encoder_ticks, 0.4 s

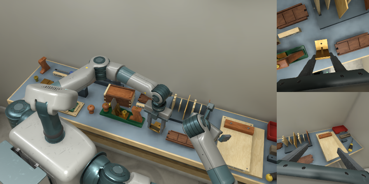R joints 59 66 -28 137 -122 105 61, 565 -414 237, 72 -16 -67, -21 -98 0, 128. L joints 89 -2 -88 90 -91 92 97, 528 -144 47, 0 0 -100, 10 -100 0, 59. Torso joints 666. Base. Camera -244 -535 1200, 58 38 -72, 59 -81 4
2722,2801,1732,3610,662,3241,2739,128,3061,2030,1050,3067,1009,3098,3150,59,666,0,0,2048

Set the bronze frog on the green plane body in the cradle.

2722,2801,1732,3612,662,3241,2740,128,3124,2054,1104,3093,1078,3151,3133,49,666,0,0,2048
